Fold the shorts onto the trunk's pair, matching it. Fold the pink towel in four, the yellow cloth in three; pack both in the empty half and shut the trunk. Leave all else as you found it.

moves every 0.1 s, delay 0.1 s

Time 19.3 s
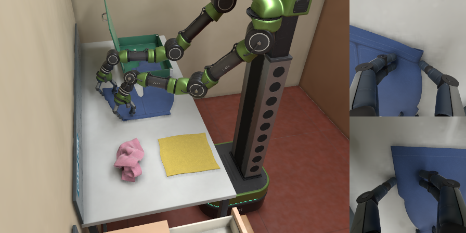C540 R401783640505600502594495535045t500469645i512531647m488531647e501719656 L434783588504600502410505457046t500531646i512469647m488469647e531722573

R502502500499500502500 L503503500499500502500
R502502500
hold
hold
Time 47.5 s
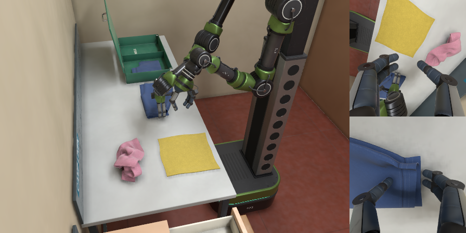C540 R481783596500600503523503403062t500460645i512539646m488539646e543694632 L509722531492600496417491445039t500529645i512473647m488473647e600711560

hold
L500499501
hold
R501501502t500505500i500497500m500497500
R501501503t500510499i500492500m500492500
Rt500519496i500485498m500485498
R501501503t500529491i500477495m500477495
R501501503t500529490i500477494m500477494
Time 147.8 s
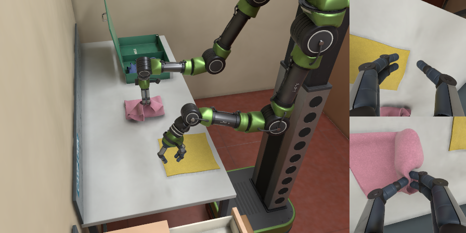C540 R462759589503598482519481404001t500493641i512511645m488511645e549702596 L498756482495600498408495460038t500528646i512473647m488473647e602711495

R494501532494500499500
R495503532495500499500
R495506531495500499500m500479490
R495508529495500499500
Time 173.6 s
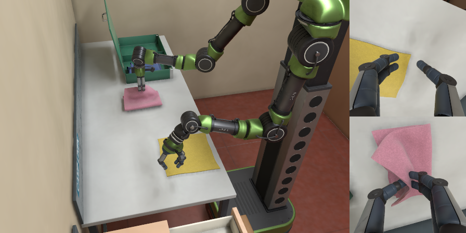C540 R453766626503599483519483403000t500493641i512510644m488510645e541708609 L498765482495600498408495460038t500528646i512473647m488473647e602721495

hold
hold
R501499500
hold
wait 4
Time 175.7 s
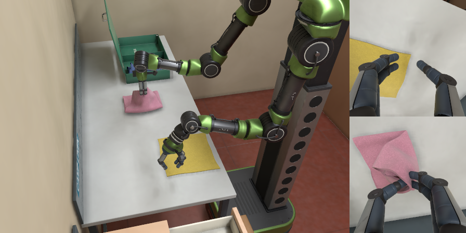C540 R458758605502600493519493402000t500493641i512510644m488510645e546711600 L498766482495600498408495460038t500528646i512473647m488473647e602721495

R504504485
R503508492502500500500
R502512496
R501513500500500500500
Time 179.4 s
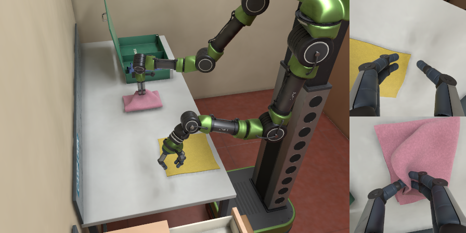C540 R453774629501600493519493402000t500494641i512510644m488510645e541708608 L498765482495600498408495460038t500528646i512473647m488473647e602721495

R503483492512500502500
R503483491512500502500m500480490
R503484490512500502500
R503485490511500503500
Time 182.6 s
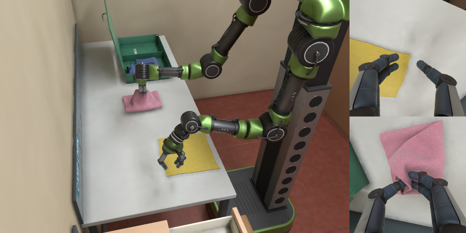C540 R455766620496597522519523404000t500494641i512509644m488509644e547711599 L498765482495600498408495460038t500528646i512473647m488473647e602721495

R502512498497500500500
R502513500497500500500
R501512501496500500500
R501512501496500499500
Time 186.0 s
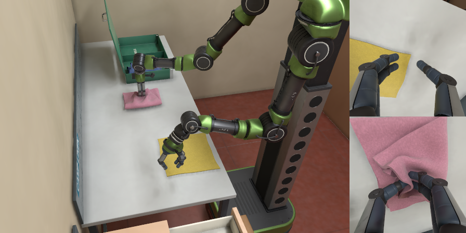C540 R453778631503599483519483403000t500495641i512509644m488509644e539707611 L498765482495600498408495460038t500528646i512473647m488473647e602721495

hold
R501496499501500500500
R501490498502500500500
R502486496503500500500
R502483494503500500500
R502482493503500501500
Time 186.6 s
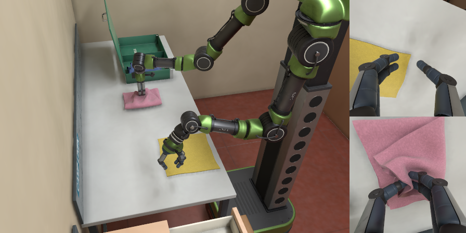C540 R453776630503599485519484403000t500495641i512509644m488509644e540707610 L498766482495600498408495460038t500528646i512473647m488473647e602721495

R502482492503500501500
R502482490503500501500
R503483489504500501500
R503483488504500501500
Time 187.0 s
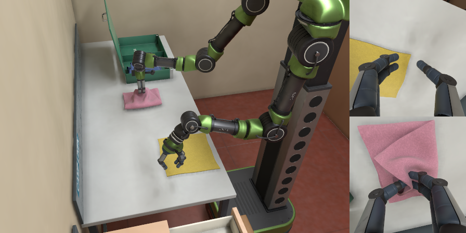C540 R453771628502599488519488403000t500495641i512509644m488509644e541708608 L498765482495600498408495460038t500528646i512473647m488473647e602721495

R504483487504500501500
R504483485504500500500
R504483483505500501500
R505483480505500501500
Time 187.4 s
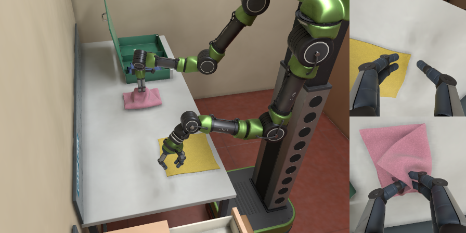C540 R454765624501600493519493402000t500495641i512509644m488509644e543710606 L498765482495600498408495460038t500528646i512473647m488473647e602721495

R506483477506500501500
R507483474506500501500
R507484472506500501500
R507487471506500501500
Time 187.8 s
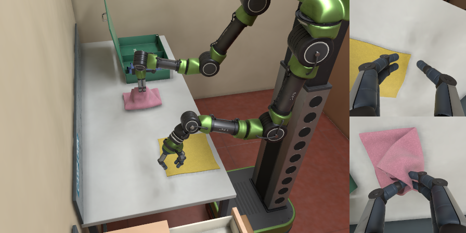C540 R455760616500600500519500402000t500495641i512509644m488509644e545711602 L498765482495600498408495460038t500528646i512473647m488473647e602721495

R507491470506500501500
R508496470506500501500
R508500470506500501500
R509505470507500501500
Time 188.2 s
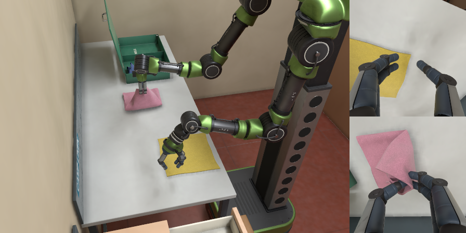C540 R457756607499600507519507402000t500495641i512509644m488509644e547711597 L498765482495600498408495460038t500528646i512473647m488473647e602721495

R509509469507500501500
R509513469507500501500
R508515469507500502500
R508515470507500502500
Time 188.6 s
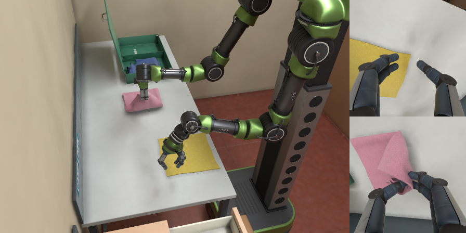C540 R460759596498599515519515403000t500495641i512509644m488509644e548711593 L498765482495600498408495460038t500528646i512473647m488473647e602721495

R508516472507500502500
R508517474506500501500
R507518476506500501500
R507519477505500501500
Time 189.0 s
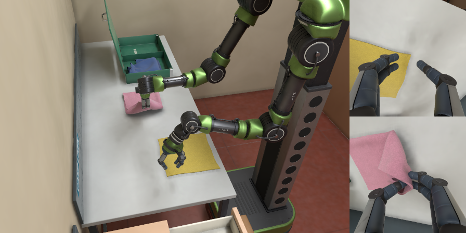C540 R462765587496597524518524405000t500495641i512509644m488509644e549711588 L498765482495600498408495460038t500528646i512473647m488473647e602721495

R506520479505500501500
R506520480505500501500
R506520481505499501500
R505517483504500501500
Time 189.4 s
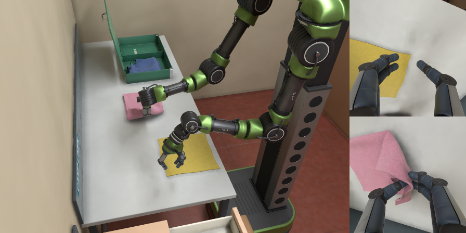C540 R463771580495596529518529406000t500495641i512509644m488509644e547709583 L498766482495600498408495460038t500528646i512473647m488473647e602721495

R505515484504500501500
R504513486503500501500
R504511486
R504510488501500501500
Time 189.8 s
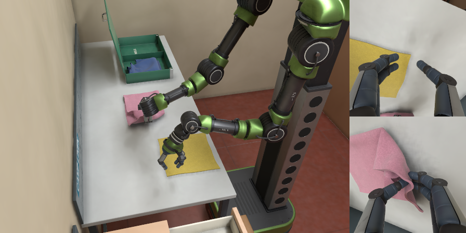C540 R465777574494594535518535408000t500495641i512509644m488509644e544706578 L498766482495600498408495460038t500528646i512473647m488473647e602721495

R504507489501500501500i500481491
R504505493
R503502497501500500500
hold
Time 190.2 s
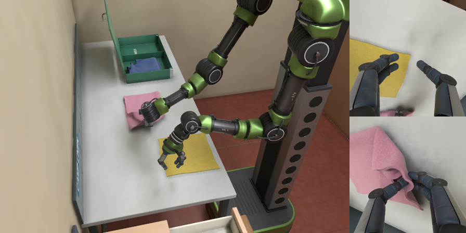C540 R466780570493593536518537409000t500495641i512509644m488509644e543704575 L498766482495600498408495460038t500528646i512473647m488473647e602721495

R501500500
hold
hold
hold
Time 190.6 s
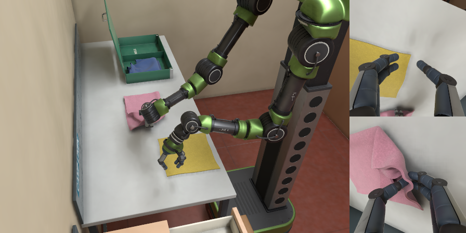C540 R466781570493593537518537409000t500495641i512509644m488509644e542704575 L498766482495600498408495460038t500528646i512473647m488473647e602721495

R501499500496500499500t500519489i500482492m500482491
R501498499492500498500t500509496i500490496m500490496
R501497498488500498500t500495503i500502501m500502501
R501497497487500498500t500487504i500509502m500509502 L501499501
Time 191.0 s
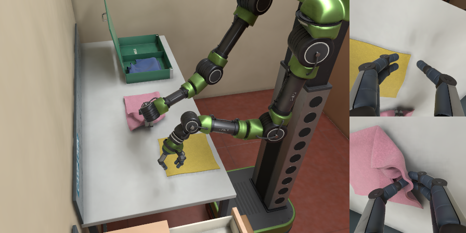C540 R466781569494594534518534408000t500494641i512509644m488509644e543705576 L498766482495600498408495460038t500528646i512473647m488473647e602721495

R502497496486500498500t500484504i500511502m500511502
R502497495487500497500t500486504i500508502m500509502
R502497495487500497500t500487502i500506501m500506501
R502497495487500497500t500491501m500503500
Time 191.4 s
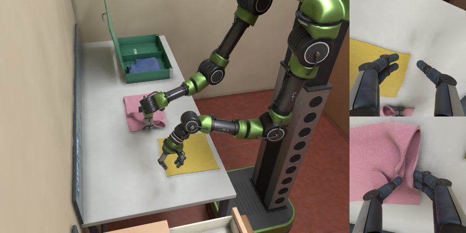C540 R466780567497599517519517403023t500479646i512519647m488519647e546708580 L498765482495600498408495460038t500528646i512473647m488473647e602721495

R502498494489500498500
R503498493491500498500
R503498490493500499500t500499499i500498499m500499499
R504498488494500499500t500507498i500495499m500496499
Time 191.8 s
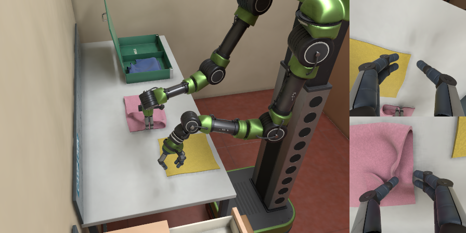C540 R467779565500600504519504402032t500472646i512521647m488521647e547709583 L498765482495600498408495460038t500528646i512473647m488473647e602721495

R504498487494500499500t500505499i500501500m500501500
R504498487494500499500t500504499i500498499m500498499
R504498488494500499500t500508498i500493498m500493498
R504499489494500499500t500501500i500502500m500501500
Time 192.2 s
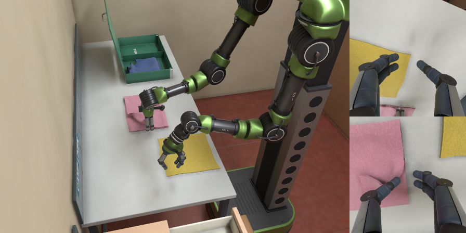C540 R468779560501600498519497402025t500477645i512519646m488519646e548709583 L498765482495600498408495460038t500528646i512473647m488473647e602721495

R503498492494500499500t500500501m500503501
R502498495495500499500t500497502i500507502m500506502
R502495497t500498501i500504501m500504501
R502492498501500500500t500498500i500503500m500503500
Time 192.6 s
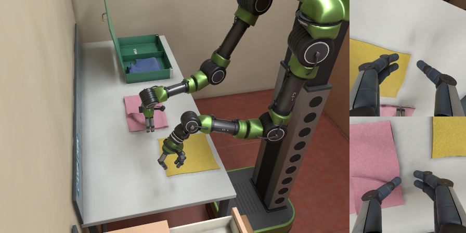C540 R469779557502600491519491402026t500478645i512521647m488521647e548709583 L498765482495600498408495460038t500528646i512473647m488473647e602721495

R501486499503500501500m500502500
R501480500504500501500t500498500i500502500m500502500
R501474500504500501500
R501471500505500501500t500498500i500502500m500502500
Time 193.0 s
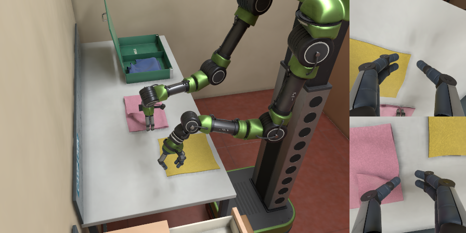C540 R469774557501600494519494402030t500476645i512523646m488523647e548710582 L498765482495600498408495460038t500528646i512473647m488473647e602721495

R501468499505500501500m500502500
R501468500504500500500
R501476500503500500500
hold
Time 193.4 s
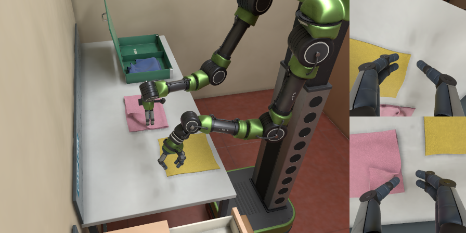C540 R469765557500600499519499402033t500474645i512525646m488525647e548709581 L498765482495600498408495460038t500528646i512473647m488473647e602721495

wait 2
R501499500
hold
R499499502500497501500t500497500i500502500m500502500
R496499506501493501500
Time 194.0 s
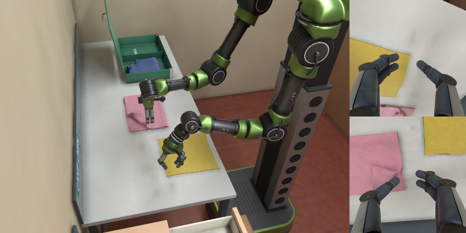C540 R469762557500600500519500402034t500474645i512525646m488525647e548709581 L498765482495600498408495460038t500528646i512473647m488473647e602721495

R494500509502488502500t500495500i500505500m500505500
R492500511502486502500
R492501511502484503500t500495500i500506500m500506500
R491501512502483503500
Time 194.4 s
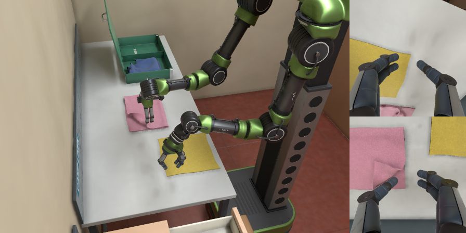C540 R467762559499600502530502405042t500470645i512529647m488529647e549710582 L498765482495600498408495460038t500528646i512473647m488473647e602721495

R491502512503482503500t500494500i500506500m500506500
R491502512503481503500
R491503512503481504500t500493500i500507500m500507500
R492503512503480504500m500505500
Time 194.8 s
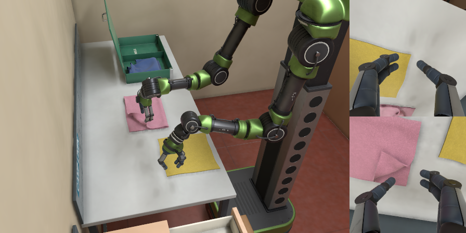C540 R463762563495600504549506413053t500464645i512534647m488535647e552712584 L498765482495600498408495460038t500528646i512473647m488473647e602721495

R492504511503480504500t500493500i500507500m500507500
R492504510503479504500
R493505510503479504500t500493500i500507500m500507500
R493505509503478504500
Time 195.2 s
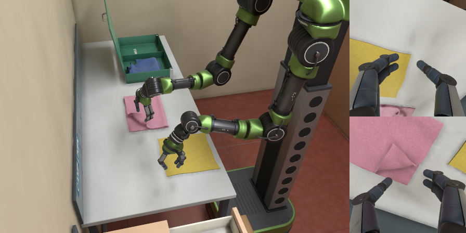C540 R460764567490599506568511427067t500457645i512541647m488541647e556714588 L498765482495600498408495460038t500528646i512473647m488473647e602721495

R494506509503478504500t500493500i500507500m500507500
R495506508503478504500
R496507507503479504500t500493500i500507500m500507500
R497507506503479504500
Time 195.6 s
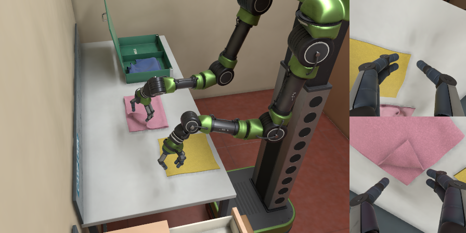C540 R457766570485599506583517447081t500450646i512548647m488548647e560716591 L498765482495600498408495460038t500528646i512473647m488473647e602721495

R497507504503479504500t500493500i500507500m500507500
R498507504503479504500
R499507503502482503500t500496500i500505500m500505500
R500508502502486502500
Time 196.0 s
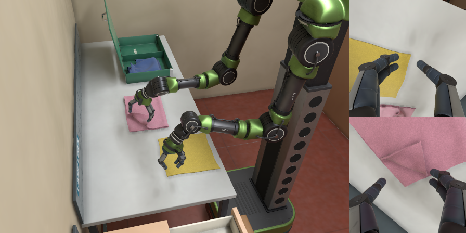C540 R456768571480598506592521467093t500444646i512554647m488554647e565718594 L498765482495600498408495460038t500528646i512473647m488473647e602721495

R500508501501491502500
R500509501
R500510501
R500511501
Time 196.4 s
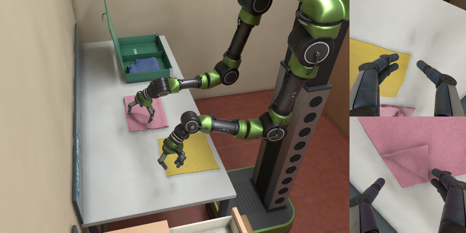C540 R456772572476597505596524483099t500441646i512558647m488558647e567719595 L498765482495600498408495460038t500528646i512473647m488473647e602721495

R501511500
R501511500
R500509501
R496505502
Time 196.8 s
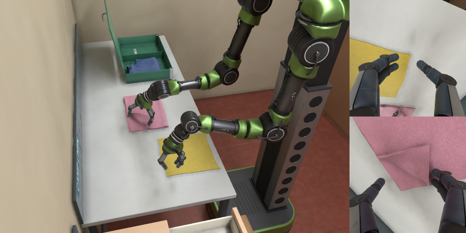C540 R455776572476597504596524483099t500441646i512558647m488558647e567719595 L498765482495600498408495460038t500528646i512473647m488473647e602721495

R493502502
R492500502
R491499502
R491499502
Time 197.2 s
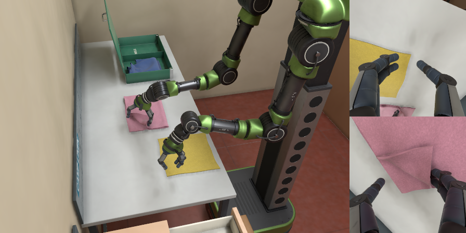C540 R453777573476597504596524483099t500441646i512558647m488558647e565718595 L498765482495600498408495460038t500528646i512473647m488473647e602721495

R492499502
hold
hold
hold
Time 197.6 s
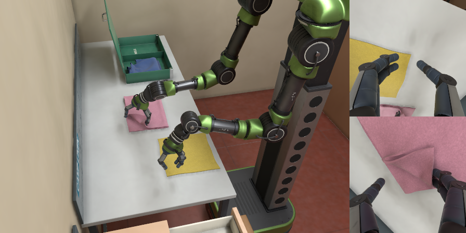C540 R451777573476597504596524483099t500441646i512558647m488558647e562717595 L498765482495600498408495460038t500528646i512473647m488473647e602721495

hold
R497499500
R493498500
R490497500
R490495501
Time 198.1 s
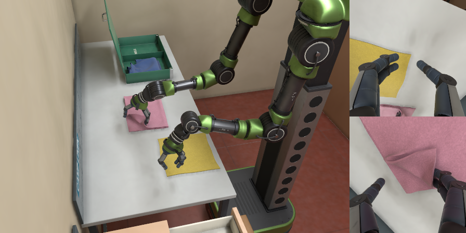C540 R449777573476597504596524483099t500441646i512558647m488558647e561717594 L498765482495600498408495460038t500528646i512473647m488473647e602721495

R490494501
R489492500
R488493498500499500500
R488495497500498499500
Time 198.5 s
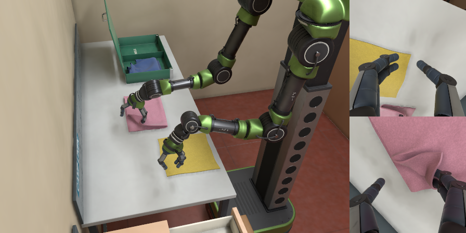C540 R445775573476597504596524483099t500441646i512558647m488558647e558716594 L498765482495600498408495460038t500528646i512473647m488473647e602721495

R487496494500497499500
R487496491500496498500
R487497489499495498500
R488497487499495498500
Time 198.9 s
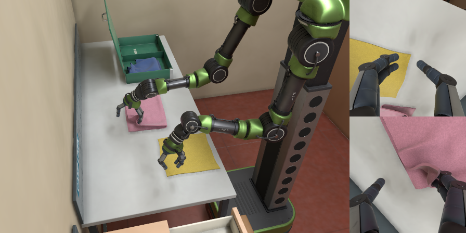C540 R440774571478597504597522487099t500441646i512558647m488558647e553714592 L498765482495600498408495460038t500528646i512473647m488473647e602721495

R488498488499496499500
R489498488500497499500
R488499488
R488499487
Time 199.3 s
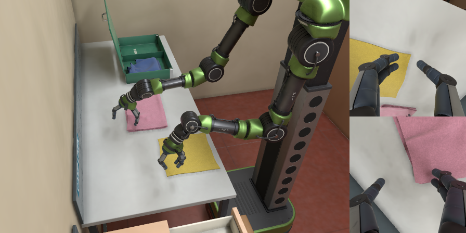C540 R436774567480598502597521491099t500441646i512558647m488558647e547711590 L498765482495600498408495460038t500528646i512473647m488473647e602721495

R488500488
R489500489
R491500490
R492499491
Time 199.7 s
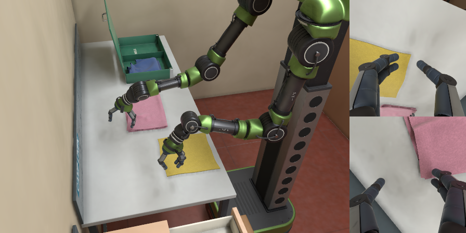C540 R432774563480598502598520491099t500441646i512558647m488558647e542707588 L498765482495600498408495460038t500528646i512473647m488473647e602721495

R495498494
R496496497
R498490499
R499483500
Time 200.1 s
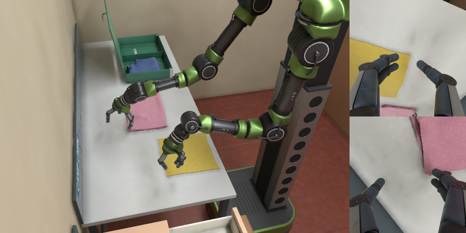C540 R429774561480598502597520491099t500441646i512558647m488558647e538705586 L498765482495600498408495460038t500528646i512473647m488473647e602721495

R499475501
R500472502
R501479502
R501488501
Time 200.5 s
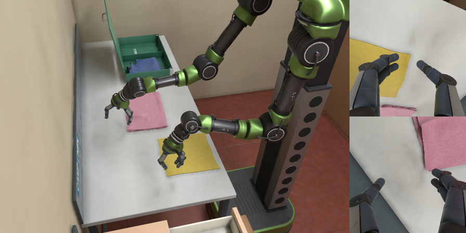C540 R429766561479598502597521491099t500441646i512558647m488558647e539705586 L498765482495600498408495460038t500528646i512473647m488473647e602721495

hold
hold
hold
hold
R506499506t500498500i500502500m500501500
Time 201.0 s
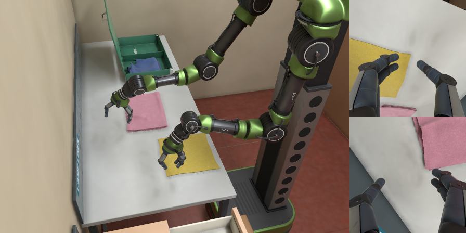C540 R429764561480598502597520491099t500441646i512558647m488558647e539705586 L498766482495600498408495460038t500528646i512473647m488473647e602721495

R512500513500501499500t500496500i500504500m500503500
R518500521500502498500
R521501525499502497500t500496500i500504500m500505500
R524502528499503497500t500497500i500503500
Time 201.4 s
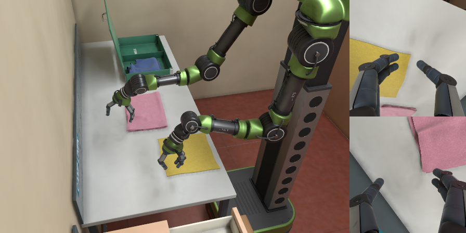C540 R431764564480598502598520491104t500439646i512560647m488559647e542708588 L498766482495600498408495460038t500528646i512473647m488473647e602721495

R526503530500503496500t500496500i500504500m500505500
R527504531500503496500t500496500i500504500m500504500
R526505532500504496500t500496500i500505500m500504500
R526507531499504496500t500495500i500505500m500504500
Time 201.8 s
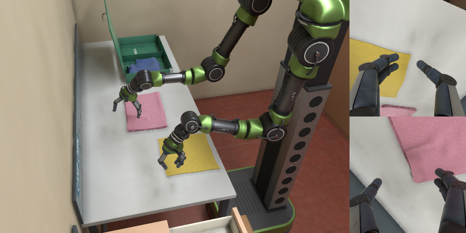C540 R439765573484599502598516488113t500435646i512564647m488565647e550712593 L498765482495600498408495460038t500528646i512473647m488473647e602721495

R525508531499504495500t500496500i500504500m500504500
R524509529500504495500t500495500i500505500m500505500
R522510527500504495500t500496500m500504500
R520511524500504496500t500497500i500503500m500503500
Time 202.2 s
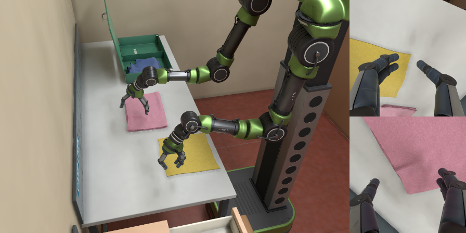C540 R449768585490599501598510482126t500428646i512571647m488571647e557715597 L498765482495600498408495460038t500528646i512473647m488473647e602721495

R518513522499503496500i500501500
R515514520499503496500
R514516518499503496500
R511517514500503496500
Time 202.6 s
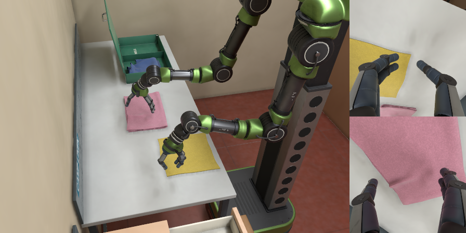C540 R455773592495600501597506478126t500425645i512574647m488574647e561717600 L498765482495600498408495460038t500528646i512473647m488473647e602721495

R510517512500503497500
R507515509500502498500
R506513507500502498500
R504508505
